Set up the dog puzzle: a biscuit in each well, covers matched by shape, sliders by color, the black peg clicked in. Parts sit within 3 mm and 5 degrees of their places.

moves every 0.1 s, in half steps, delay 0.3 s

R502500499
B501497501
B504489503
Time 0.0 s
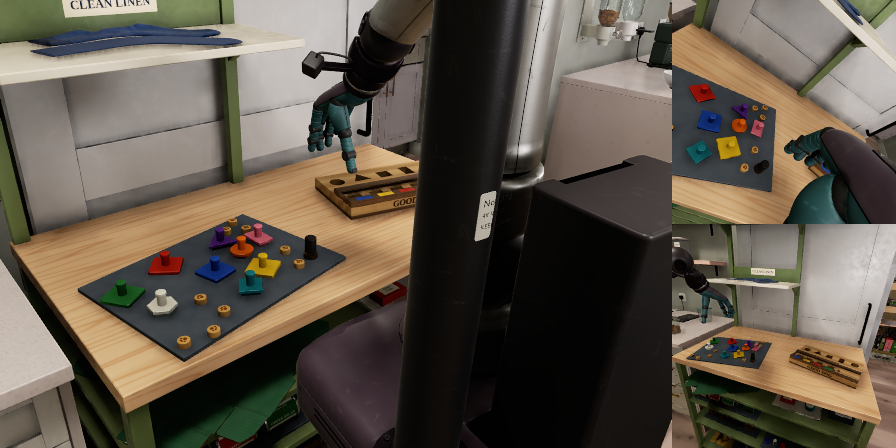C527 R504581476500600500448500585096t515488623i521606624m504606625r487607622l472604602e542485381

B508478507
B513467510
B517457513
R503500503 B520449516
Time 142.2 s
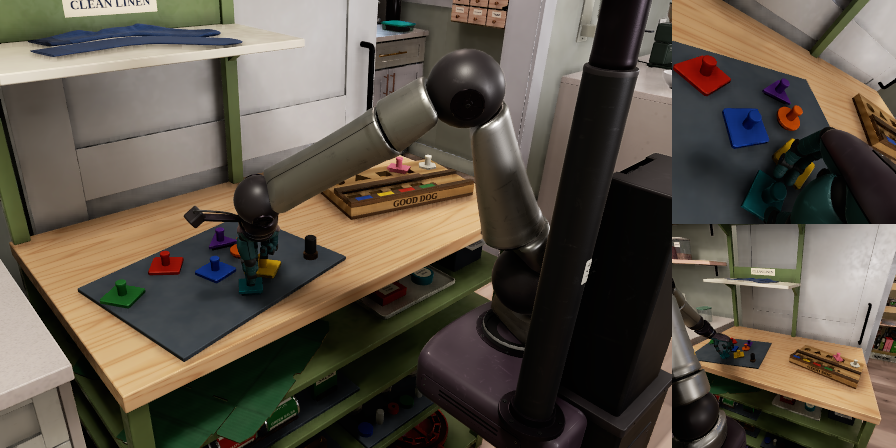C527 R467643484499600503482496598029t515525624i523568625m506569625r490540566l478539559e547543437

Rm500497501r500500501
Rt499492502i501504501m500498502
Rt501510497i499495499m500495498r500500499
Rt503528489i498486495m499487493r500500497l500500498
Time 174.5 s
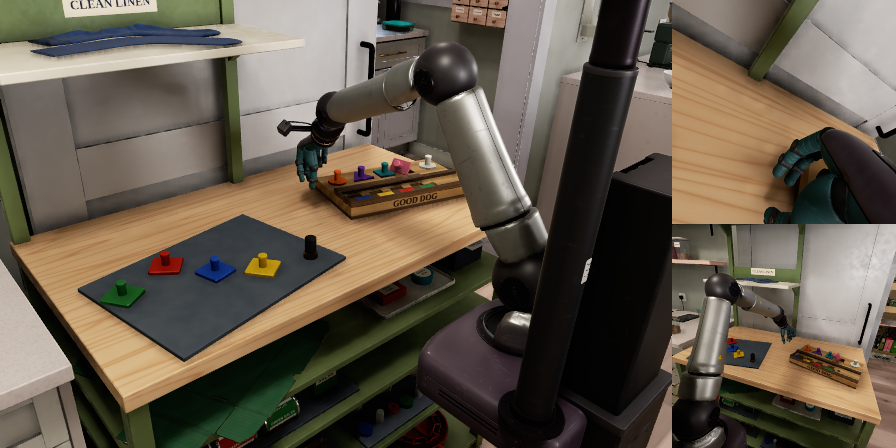C527 R489633572499600503463497593029t514524624i524569626m506568625r490540566l478539559e548548479

R429498371498508501500
R429498371498508501500
R429498371500508500500
R429498371500508500500
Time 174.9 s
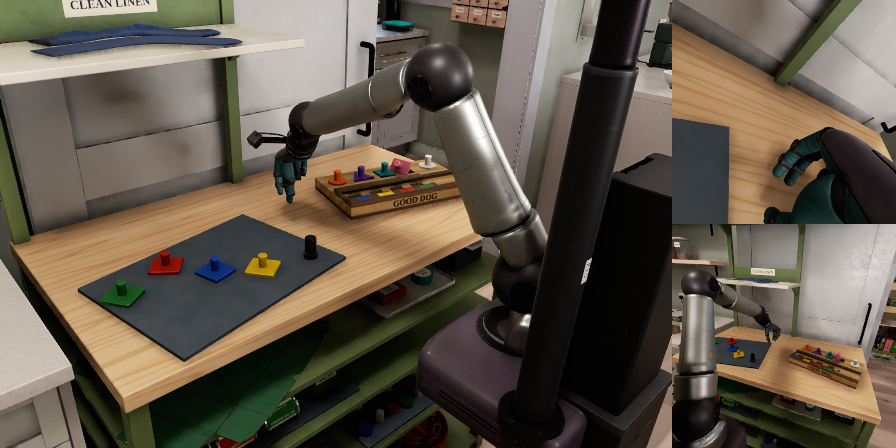C527 R477633552499600504467496594029t514524624i524569626m506568625r490540566l478539559e544546465

R429500371500508500500
R429498373500508500500
R429500373500506500500
R429502373500506500500
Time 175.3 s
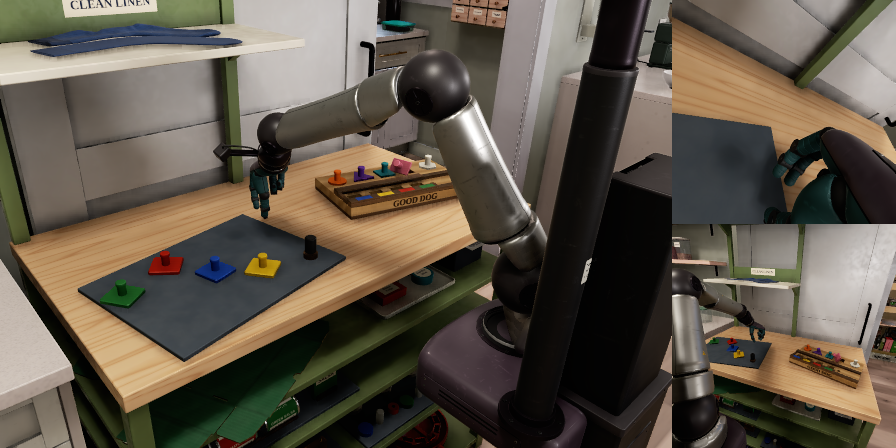C527 R465632531499600503471497596029t514524624i524569626m506568625r490540566l478539559e540546453

R436506381500506500500
R445514397500506500500
R459522424
R475528451
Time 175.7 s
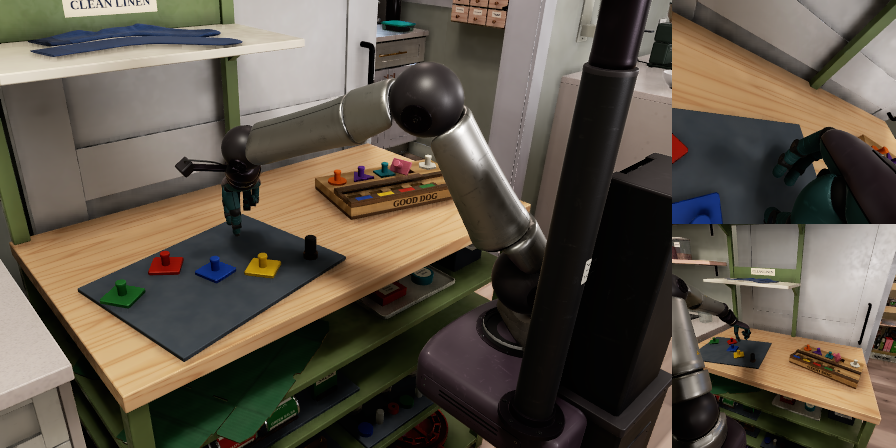C527 R454633512499600504474496597029t514524624i524569626m506568625r490540566l478539559e536549444

R489524476
hold
hold
hold
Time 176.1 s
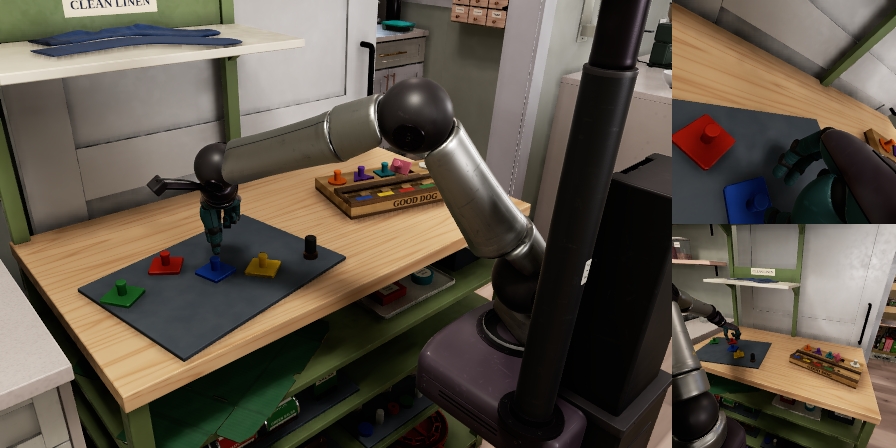C527 R447636500500600504477496597029t515524624i524569626m506568625r490540566l478539559e532552438

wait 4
R504498501
hold
hold
hold
R504512499
R504524499
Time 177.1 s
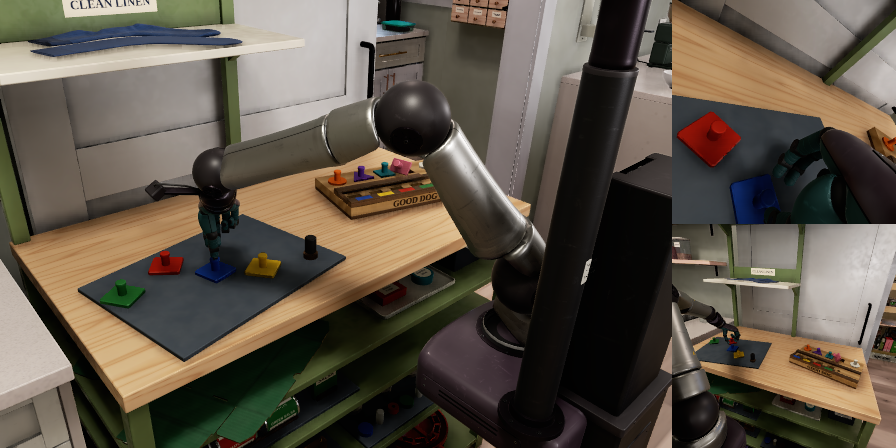C527 R447638499500600504477496597029t515524624i524569626m506568625r490540566l478539559e531553437

R504536499
R504536499
R504530499
R502522499t500506500i500494500m500495500
R502514499t500511500
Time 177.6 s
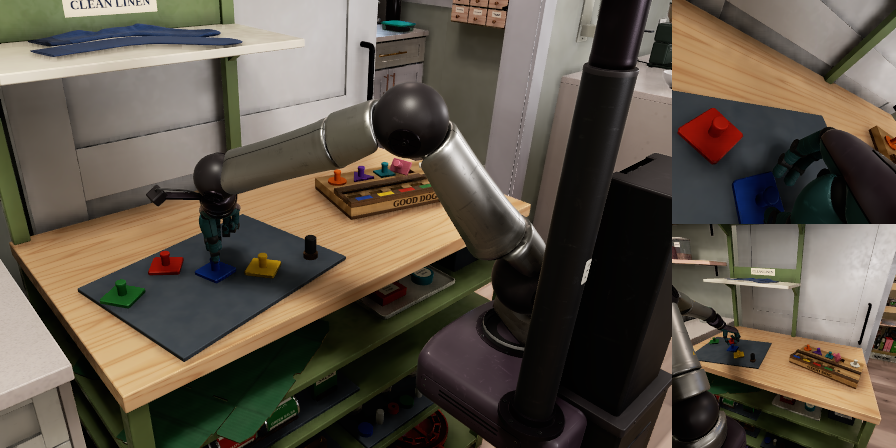C527 R447641499500600504477496597029t515524624i524569626m506568625r490540566l478539559e530554437

R502508501t500505500i500493500m500495500
Rt500504500i500494500m500495500
Ri500498500m500498500
R504500499t501510497i499495498m500496498r500500499l501500499
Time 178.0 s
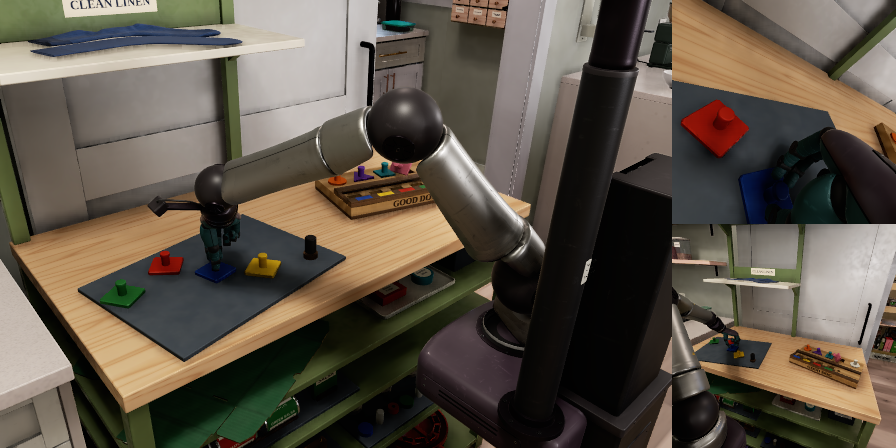C527 R447645499500600504476496597020t515530624i524565626m506565625r490540566l478539559e529555436

Rt502519494i498491497m500493497r500500497l501500497
Rt502513496i499493498m500495498
R502498499t502513496i499492497m500495498r500500497l501500497
Rt502511496r500500497l501501497
